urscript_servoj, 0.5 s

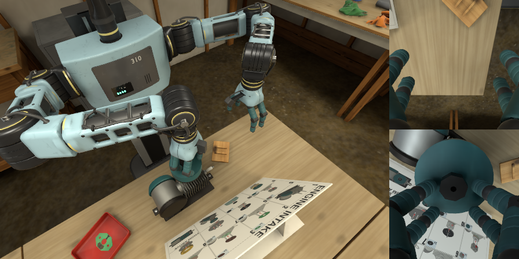R joints 106 12 -94 83 106 -92 -50, 460 15 231, 0 0 -100, -52 85 0, 37, tips 19 -27 131, 19 27 131, -19 26 131, -19 -26 131. L joints 105 68 -92 118 100 -97 50, 411 267 215, 0 0 -100, -100 0 0, 100, tips 19 58 131, 19 -58 131, -19 -58 131, -19 58 131. Torso joints 653. Base. Camera 706 -87 723, -54 28 -79, 54 84 -7
servoj([1.8557, 0.2078, -1.6356, 1.4572, 1.8458, -1.5983, -0.8781]) # right
rq_move(170) # right
set_thumb([0.019, -0.027, 0.131]) # right
set_index([0.019, 0.027, 0.131]) # right
set_middle([-0.019, 0.026, 0.131]) # right
set_ring([-0.019, -0.026, 0.131]) # right
servoj([1.8269, 1.1889, -1.6116, 2.0590, 1.7481, -1.6998, 0.8763]) # left
rq_move(27) # left
set_thumb([0.019, 0.058, 0.131]) # left
set_index([0.019, -0.058, 0.131]) # left
set_middle([-0.019, -0.058, 0.131]) # left
set_ring([-0.019, 0.058, 0.131]) # left
set_torso([0.653])
set_base([0.000, 0.000, 0.0000])

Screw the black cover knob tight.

servoj([1.8008, 0.2109, -1.5556, 1.5304, 1.7891, -1.6435, -2.0763]) # right
set_middle([-0.019, 0.027, 0.131]) # right
set_thumb([0.019, 0.059, 0.131]) # left
set_index([0.019, -0.059, 0.131]) # left
set_middle([-0.019, -0.059, 0.131]) # left
set_ring([-0.019, 0.059, 0.131]) # left
set_base([0.000, 0.000, 0.0001])
